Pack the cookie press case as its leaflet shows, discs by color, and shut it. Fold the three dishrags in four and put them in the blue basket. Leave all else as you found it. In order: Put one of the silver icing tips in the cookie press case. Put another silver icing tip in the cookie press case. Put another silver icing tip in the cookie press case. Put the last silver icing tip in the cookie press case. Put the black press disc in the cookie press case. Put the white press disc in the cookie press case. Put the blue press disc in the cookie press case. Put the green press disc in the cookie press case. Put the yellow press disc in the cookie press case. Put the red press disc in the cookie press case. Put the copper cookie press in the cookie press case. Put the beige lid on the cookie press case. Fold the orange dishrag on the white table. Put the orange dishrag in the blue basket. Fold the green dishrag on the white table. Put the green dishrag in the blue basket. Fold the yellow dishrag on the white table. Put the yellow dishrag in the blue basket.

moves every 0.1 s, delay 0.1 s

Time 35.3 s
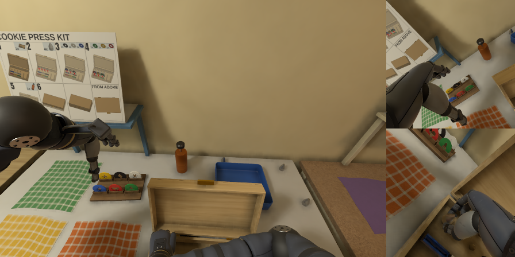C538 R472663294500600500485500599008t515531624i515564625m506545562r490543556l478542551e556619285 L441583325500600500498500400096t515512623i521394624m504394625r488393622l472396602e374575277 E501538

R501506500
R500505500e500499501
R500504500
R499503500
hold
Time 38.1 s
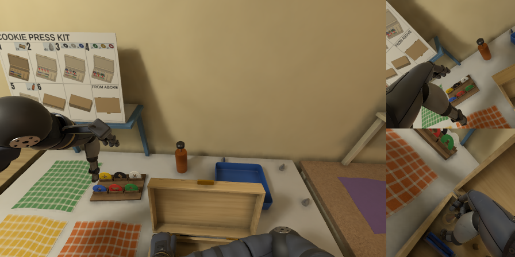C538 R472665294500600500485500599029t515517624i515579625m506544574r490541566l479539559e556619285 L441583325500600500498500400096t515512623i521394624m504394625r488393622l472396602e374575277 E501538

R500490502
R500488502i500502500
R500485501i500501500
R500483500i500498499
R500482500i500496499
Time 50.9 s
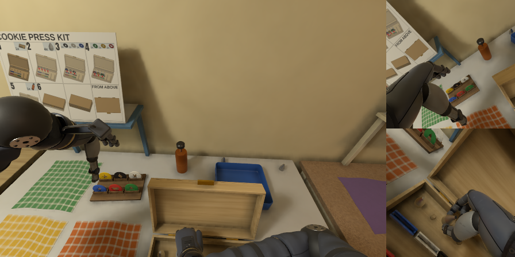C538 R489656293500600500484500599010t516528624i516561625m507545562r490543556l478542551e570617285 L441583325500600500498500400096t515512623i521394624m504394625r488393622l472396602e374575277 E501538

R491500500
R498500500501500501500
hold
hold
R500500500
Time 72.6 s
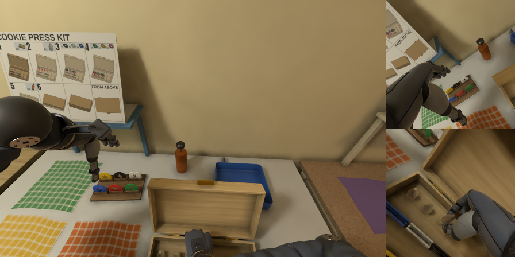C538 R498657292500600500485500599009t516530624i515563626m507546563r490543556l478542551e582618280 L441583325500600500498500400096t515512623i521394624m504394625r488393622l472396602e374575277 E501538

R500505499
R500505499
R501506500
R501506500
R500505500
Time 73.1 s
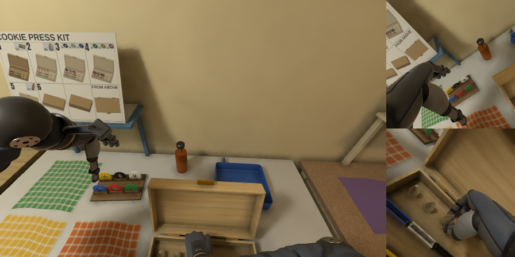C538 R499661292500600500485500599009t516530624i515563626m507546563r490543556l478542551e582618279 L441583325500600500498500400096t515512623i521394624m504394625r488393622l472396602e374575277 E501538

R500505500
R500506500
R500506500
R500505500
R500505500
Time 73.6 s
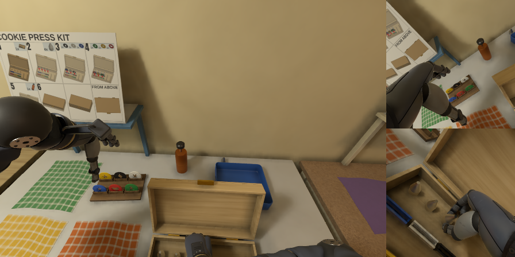C538 R498664292500600500485500599009t516530624i515563626m507546563r490543556l478542551e583619278 L441583325500600500498500400096t515512623i521394624m504394625r488393622l472396602e374575277 E501538

R500505500
R500504500
Re501498502
R500503500
R500500500500500500500
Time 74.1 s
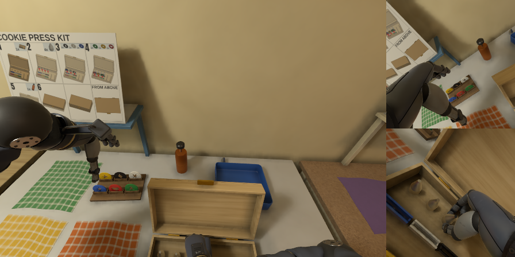C538 R498666293500600500485500599009t516530624i515562626m507546563r490543556l478542551e583619278 L441583325500600500498500400096t515512623i521394624m504394625r488393622l472396602e374575277 E501538

hold
hold
hold
Rt501518495
hold
Rt500510497i501490497
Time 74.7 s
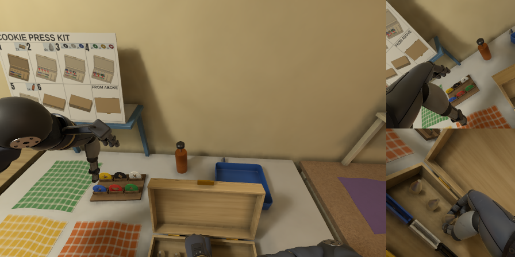C538 R498665292500600500485500599009t516530624i515562626m507546563r490543556l478542551e583619278 L441583325500600500498500400096t515512623i521394624m504394625r488393622l472396602e374575277 E501538

Rt500501500i500499500
Rt501499500i500501500
Rt501498500i500503500
Rt501497500i500504500
Rt500494500i500508500m500500502r500499502l500499501
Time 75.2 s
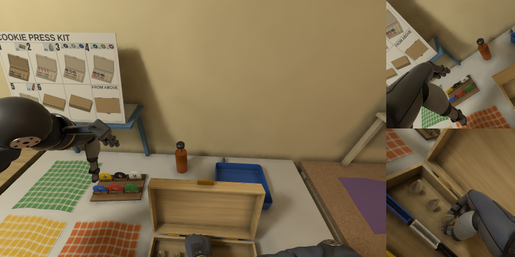C538 R498665292500600500485500599014t516527625i515565626m507546563r490543556l478542551e583619278 L441583325500600500498500400096t515512623i521394624m504394625r488393622l472396602e374575277 E501538

Rt499491500i500513500m500498504r500497503l500498504
Rt499493500i500513499m500498508r500498506l501497504
Ri500510499m500498508r500500505l501499505
Ri500501500m499500506r500500503
Ri500499501m499500503r500500502l500500502
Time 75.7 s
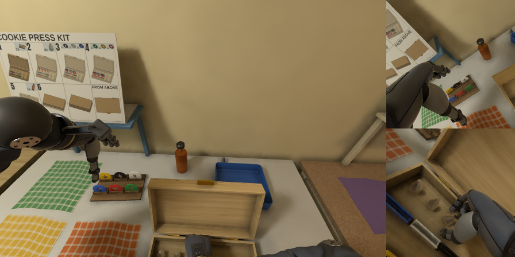C538 R498665292500600500485500599027t515518625i515578625m507543572r490541562l478540556e583619278 L441583325500600500498500400096t515512623i521394624m504394625r488393622l472396602e374575277 E501538

Rm500500502r500500502l500500502
Ri500498500m500500501r500500502
Rr500500502l501500502
R500499499
R500497499r500499501
R500494500
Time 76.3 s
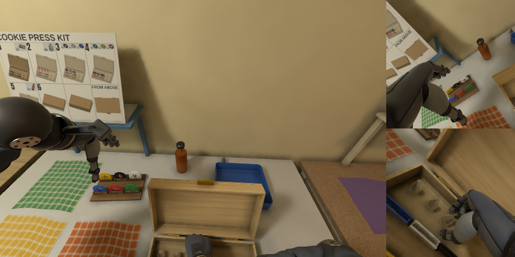C538 R498665292500600500485500599026t515518625i515576626m506543574r490541565l479539559e583619278 L441583325500600500498500400096t515512623i521394624m504394625r488393622l472396602e374575277 E501538

R500490500
R500488500
R500486500
R500484500
R500484500
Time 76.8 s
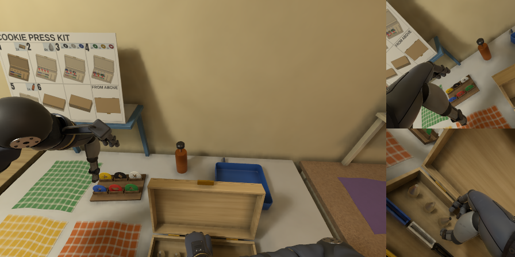C538 R498659292500600500485500599026t515518625i515576626m506543574r490540566l479539559e582618279 L441583325500600500498500400096t515512623i521394624m504394625r488393622l472396602e374575277 E501538

R500487500
R500493500
hold
hold
R500494501500499500500
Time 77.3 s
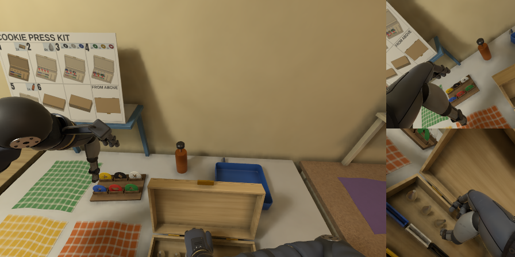C538 R498654292500600500485500599026t515518625i515576626m506543574r490540566l479539559e581618280 L441583325500600500498500400096t515512623i521394624m504394625r488393622l472396602e374575277 E501538

R500486503500497499500
R500478505501495499500
R499471506501494499500
R499464507500493498500e495486520
R499459509500491498500e493482523
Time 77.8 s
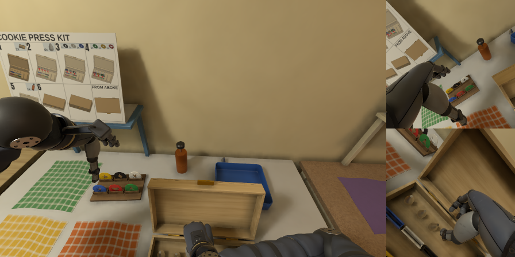C538 R498643295502600501477499597026t515518625i515576626m506543574r490540566l479539559e580613286 L441583325500600500498500400096t515512623i521394624m504394625r488393622l472396602e374575277 E501538

R500457510501491498500e494480523
R501457511501491497500
R501457512500490498500
R502457513500489498500e503461527
R504458514501489498500e510443531
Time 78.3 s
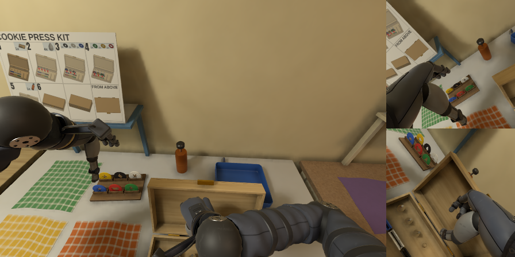C538 R498621300505600503462500592026t515518625i515576626m506543574r490540566l479539559e578604296 L441583325500600500498500400096t515512623i521394624m504394625r488393622l472396602e374575277 E501538

R505459516501489498500e517439526
R508462519501489498500e521452513
R511465524501489498500e523468502
R515473529501488498500e529479494
R519481534502487498500
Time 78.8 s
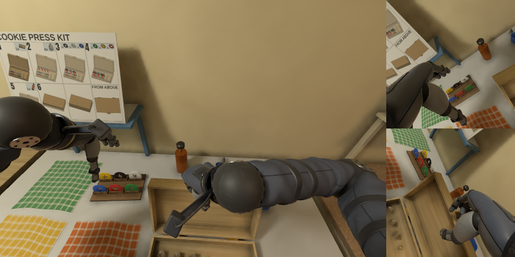C538 R503598312509599507441500581026t515518625i515576626m506543574r490540566l479539559e590576305 L441583325500600500498500400096t515512623i521394624m504394625r488393622l472396602e374575277 E501538

R521488537502487498500
R522494538502488499500e525501484
R523498538503489499500e522504484
R523500537503489498500
R523503537503489498500
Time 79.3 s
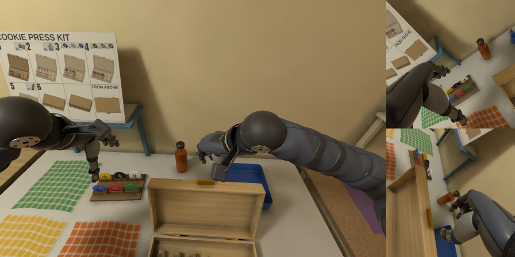C538 R513594331510599512425499566026t515518625i515576626m506543574r490540566l479539559e602574299 L441583325500600500498500400096t515512623i521394624m504394625r488393622l472396602e374575277 E501538

R523506537503489498500
R522511537502489498500
R520517536502489499500
R518523533503490499500
R516526531503491499500
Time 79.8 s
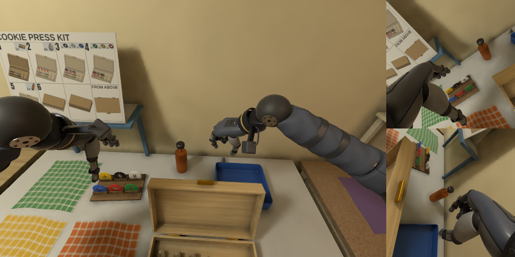C538 R525598351510598518413500549026t515518625i515576626m506543574r490540566l479539559e608575294 L441583325500600500498500400096t515512623i521394624m504394625r488393622l472396602e374575277 E501538

R515529529502491499500
R514531528502491499500
R513533526502491499500
R511535525502491499500
R510537523502494500500
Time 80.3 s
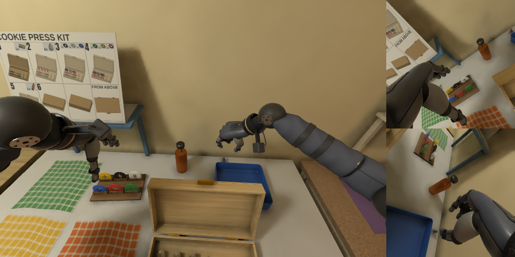C538 R534617369508597523405500531026t515518625i515576626m506543574r490540566l479539559e604583294 L441583325500600500498500400096t515512623i521394624m504394625r488393622l472396602e374575277 E501538

R509536521
R506533517
R503529513
R502523509
R502515506
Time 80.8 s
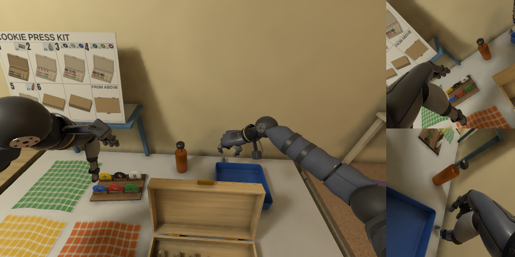C538 R537634378507597525404499528026t515518625i515576626m506543574r490540566l479539559e599588295 L441583325500600500498500400096t515512623i521394624m504394625r488393622l472396602e374575277 E501538

R501508503
R500502501
hold
hold
B501500500
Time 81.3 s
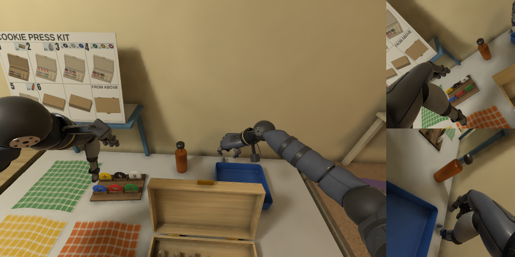C538 R538638380507597525404499528026t515518625i515576626m506543574r490540566l479539559e597590296 L441583325500600500498500400096t515512623i521394624m504394625r488393622l472396602e374575277 E501538

B510500500
B523500500
B531500500
B528500500
B516500500
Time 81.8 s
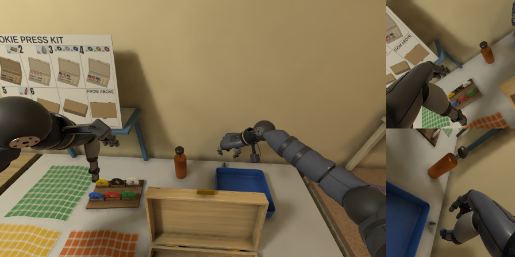C538 R538639380507597525404500528026t515518625i515576626m506543574r490540566l479539559e597590294 L441583325500600500498500400096t515512623i521394624m504394625r488393622l472396602e374575276 E501538

hold
hold
hold
hold
hold
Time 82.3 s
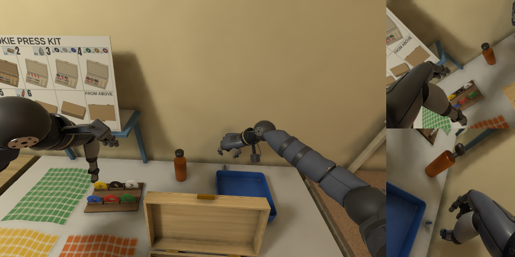C537 R538637381507596526404499528026t515518625i515576626m506543574r490540566l479539559e597590298 L441582326500600501498501400096t515512623i521394624m504394625r488393622l472396602e374575280 E501538

hold
R500501501
hold
hold
R500503501
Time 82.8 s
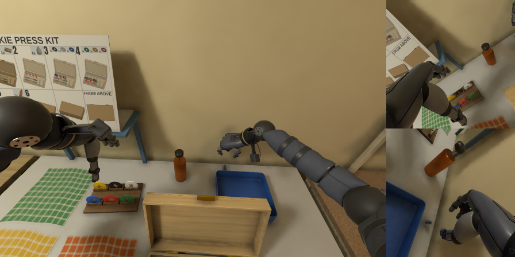C538 R538638381507597525404499528026t515518625i515576626m506543574r490540566l479539559e597590296 L441582325500600500498500400096t515512623i521394624m504394625r488393622l472396602e374575278 E501538

R500509506
R499514507
R499515507
R499518506
R500522506
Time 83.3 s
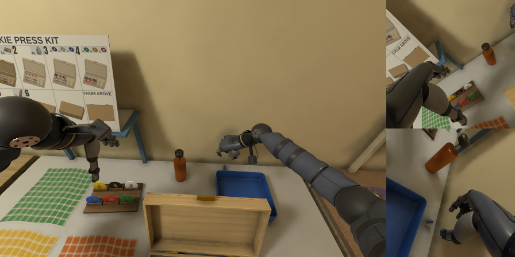C538 R538645384507597525404499528026t515518625i515576626m506543574r490540566l479539559e592592297 L441583325500600500498500400096t515512623i521394624m504394625r488393622l472396602e374575277 E501538

R500523505
R500519504
R500513502
R501509500
R500505499
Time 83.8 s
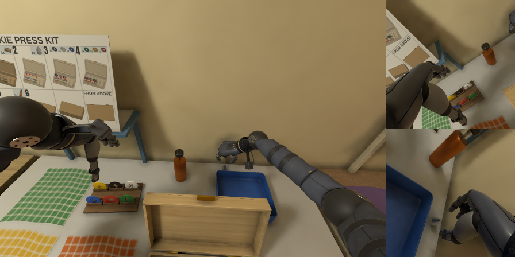C538 R538655385507597525404499528026t515518625i515576626m506543574r490540566l479539559e588596297 L441583325500600500498500400096t515512623i521394624m504394625r488393622l472396602e374575277 E501538

hold
hold
R500500500500500499500
hold
hold
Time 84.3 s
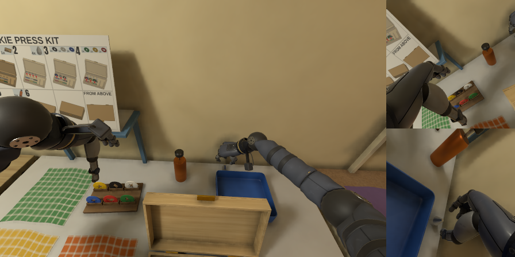C538 R538655385508597525404500528026t515518625i515576626m506543574r490540566l479539559e588596297 L441583325500600500498500400096t515512623i521394624m504394625r488393622l472396602e374575277 E501538

hold
R500501500
R500503500
R500504500
R501505500
R501505500
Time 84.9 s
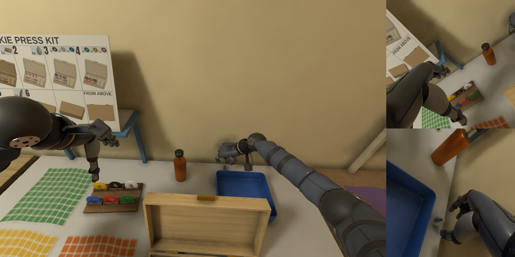C538 R538657385508597525404500528026t515518625i515576626m506543574r490540566l479539559e587596297 L441583325500600500498500400096t515512623i521394624m504394625r488393622l472396602e374575277 E501538

R500505499
R500505499
R501506500
R501506500
R500505499
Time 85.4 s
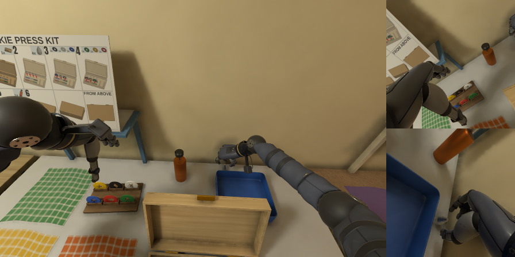C538 R538660385508597525404500528026t515518625i515576626m506543574r490540566l479539559e586598297 L441583325500600500498500400096t515512623i521394624m504394625r488393622l472396602e374575277 E501538

R500505499
R500506500
R500506500
R500505500
R500505500500500501500
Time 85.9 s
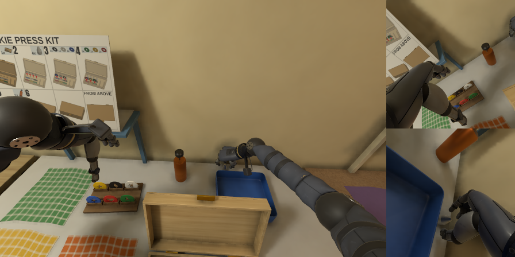C538 R538663385507597525404500528026t515518625i515576626m506543574r490540566l479539559e585599297 L441583325500600500498500400096t515512623i521394624m504394625r488393622l472396602e374575277 E501538

R500505500
R500506500
R500505500
R500505500
R500504500
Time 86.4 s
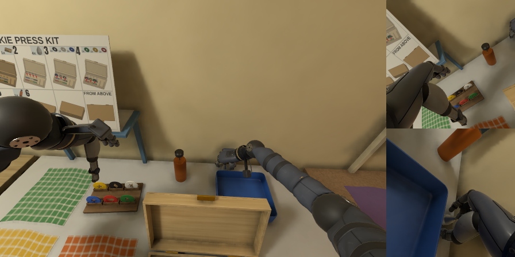C538 R538666385507597525404499528026t515518625i515576626m506543574r490540566l479539559e583600297 L441583325500600500498500400096t515512623i521394624m504394625r488393622l472396602e374575277 E501538

R500503500
hold
hold
Rt500505500i500495500
hold
Rt500505500i500495500
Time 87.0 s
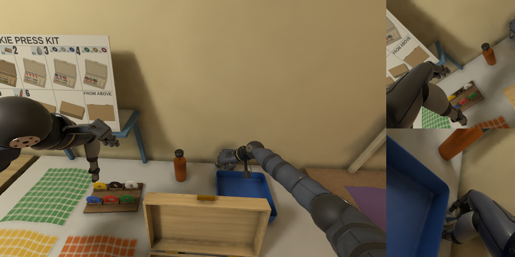C538 R538667385507597525404499528023t515520625i515573626m506543573r490540566l479539559e583600297 L441583325500600500498500400096t515512623i521394624m504394625r488393622l472396602e374575277 E501538

Rt500505500i500495500
Rt500505500i500495500
Rt500505500i500494500
Rt500505500i500494500
Rt500505500i500494500
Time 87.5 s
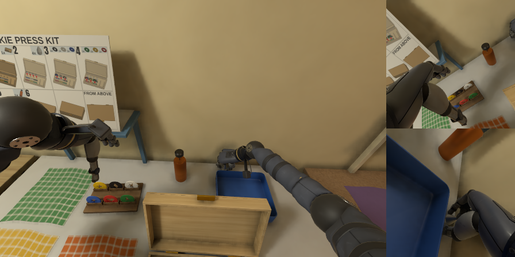C538 R538667385507597525404499528012t515527625i516566626m506543573r490540566l479539559e583600297 L441583325500600500498500400096t515512623i521394624m504394625r488393622l472396602e374575277 E501538

Rt500501499i500498499
Rt500508497i501492497r500500499l500500499
Rt501514495i502486495m500500497r500500497l500500497
Rt501518495i502483495
Rm500500497r500500497
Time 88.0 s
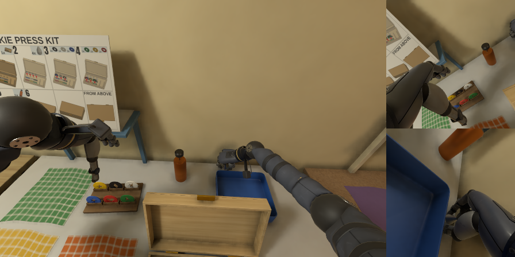C538 R538667385507597525404499528009t515530624i515563625m506543571r490540563l479539557e583600297 L441583325500600500498500400096t515512623i521394624m504394625r488393622l472396602e374575277 E501538

Ri503484495m500500497r500500497l501501498
Rt502516495m500500497l501501498
Rm500500497r500500497l501501498
Rm500500497r500501497l500500498
hold
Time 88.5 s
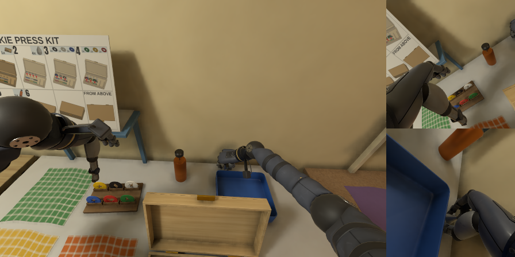C538 R538667385507597525404499528008t515530624i516563625m506544567r490540559l479540554e583600297 L441583325500600500498500400096t515512623i521394624m504394625r488393622l472396602e374575277 E501538

Rm500500497r500501498l500500498
hold
hold
R500493499m500501498r500501499l500501499
R500485499
R500476500
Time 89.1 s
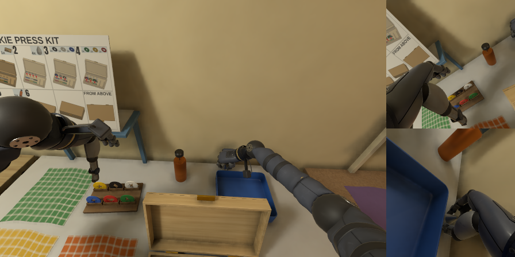C538 R538664385507597525404499528009t515530624i516563625m506545563r490542557l478541551e585599296 L441583325500600500498500400096t515512623i521394624m504394625r488393622l472396602e374575277 E501538

R500468500r499501499e514486503
R499460499500500499500
R499456496
R497455491499504500500
R495455487499507500500
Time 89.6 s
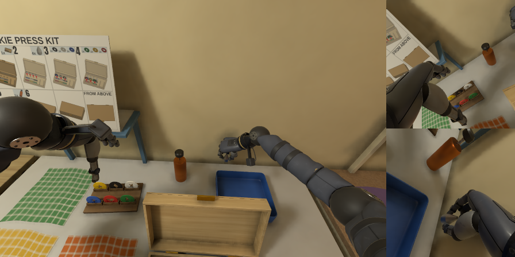C538 R537645383508596525404500529009t515530624i516563625m506545562r490542556l478541551e592593297 L441583325500600500498500400096t515512623i521394624m504394625r488393622l472396602e374575277 E501538

R494457484500508500500
R493458482500509500500
R492459480500509500500e516484497
R491460478499509501500
R490463474499510501500
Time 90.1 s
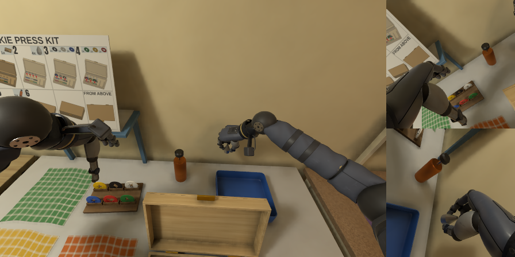C538 R533619372512597523411500546009t515530624i516563625m506545562r489542556l478541551e603583295 L441582325500600500498500400096t515512623i521394624m504394625r488393622l472396602e374575277 E501538

R488465472500511500500
R486467470500513500500
R485470468499514500500
R484472466499513500500
R484474466499513500500t503516495r500501500
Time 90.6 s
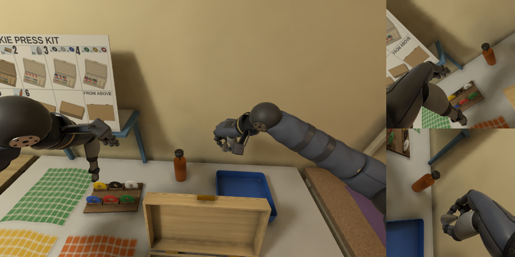C538 R526601355517597520424500565009t515530624i516563625m506545562r489542556l478541551e605578296 L441582325500600500498500400096t515512623i521394624m504394625r488393622l472396602e374575277 E501538

R486477469499512500500
R487482474499510500500
R490486481499507500500
R493490487500505499500
R497495493500503499500
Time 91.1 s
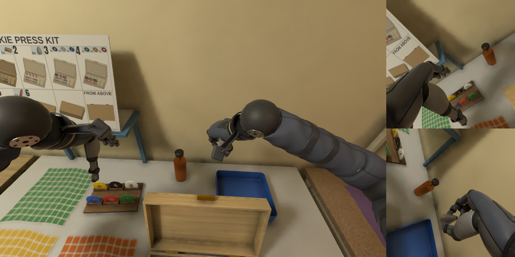C538 R520592342520597517437500578009t516530624i516563625m506545562r490543556l478541551e600574300 L441582325500600500498500400096t515512623i521394624m504394625r488393622l472396602e374575277 E501538

hold
hold
hold
B497500500
B486500500
B472500500
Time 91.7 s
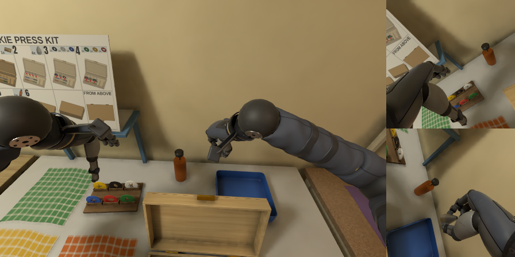C538 R520592341521597516437500578009t516530624i516563625m506545562r490543556l478541551e599574298 L441583325500600500498500400096t515512623i521394624m504394625r488393622l472396602e374575275 E501538

B459500500
B449500501
R500497495 B443500501
B443500501
B447500500
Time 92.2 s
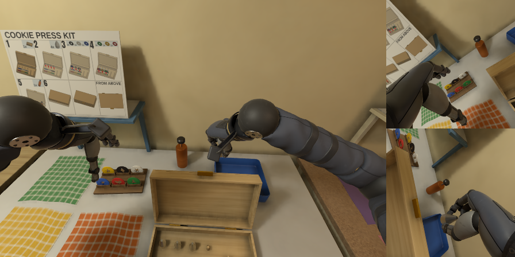C538 R520591342521597516437500578009t516530624i516563625m506545562r490543556l478541551e599574298 L441582325500600500498500400096t515512623i521394624m504394625r488393622l472396602e374575275 E501538

B454500500
B465500500
B480500500
hold
hold
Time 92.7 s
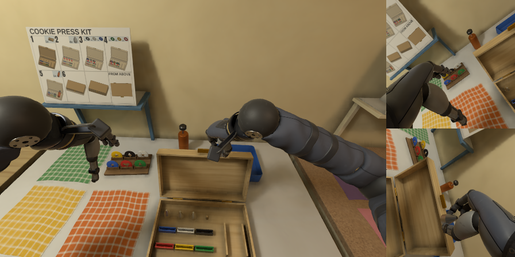C537 R520591342521596517437500578009t516530624i516563625m506545562r490543556l478541551e599574303 L441582326500600501498501400096t515512623i521394624m504394625r488393622l472396602e374575279 E501538

hold
hold
hold
hold
hold
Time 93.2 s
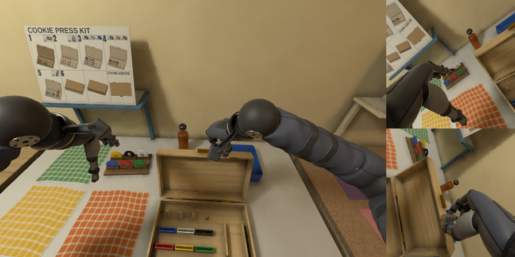C538 R520591342521597516437500578009t516530624i516563625m506545562r490543556l478541551e599574301 L441582325500600500498500400096t515512623i521394624m504394625r488393622l472396602e374575278 E501538

hold
hold
hold
R497502493500502500500
R494505488500505500500
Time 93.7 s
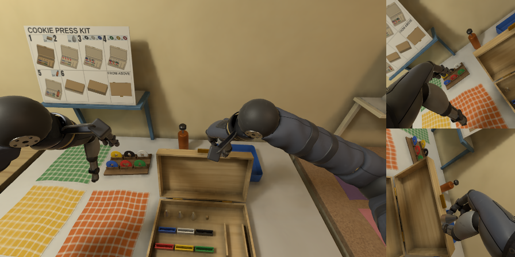C538 R520592341521597516438500578009t516530624i516563625m506545562r490543556l478541551e598574301 L441582325500600500498500400096t515512623i521394624m504394625r488393622l472396602e374575277 E501538

R492510483500508500500t501515496i502483494
R489514479500511500500
R488523477500513500500
R489533477500514500500
R492540483500513500500
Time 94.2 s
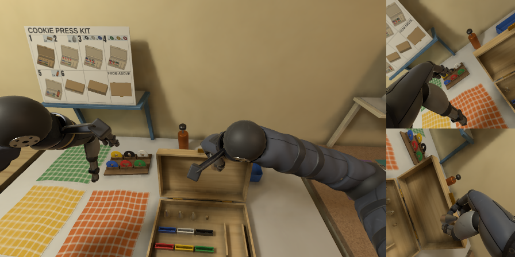C538 R515601330523597512454500589009t516530624i516562625m506545562r490543556l478541551e591581303 L441582325500600500498500400096t515512623i521394624m504394625r488393622l472396602e374575277 E501538

R496543491500511500500
R498545495500510499500
R498546496500510499500e494521492
R497545496500510500500
R498545496500509500500
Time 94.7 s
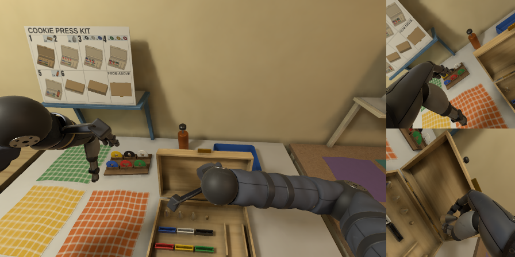C538 R512625326525596507474500596009t516529624i516562625m506545562r490543556l478541551e586595299 L441583325500600500498500400096t515512623i521394624m504394625r488393622l472396602e374575277 E501538

R499545497500506500500
R499544498501503500500
R500540499e501513490
R500533499e502509493
R500524500e502507494
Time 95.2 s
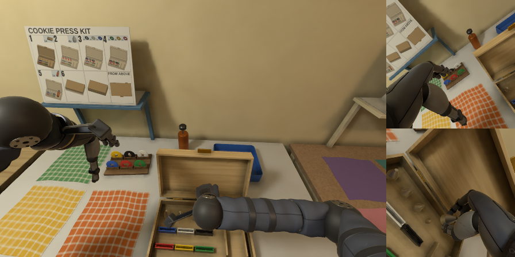C538 R512649325526596505482500598009t516529624i516562625m506545562r490543556l478541551e585604293 L441583325500600500498500400096t515512623i521394624m504394625r488393622l472396602e374575277 E501538

R500517500e501505495
R500509499
Rt500516495
R500500500
hold
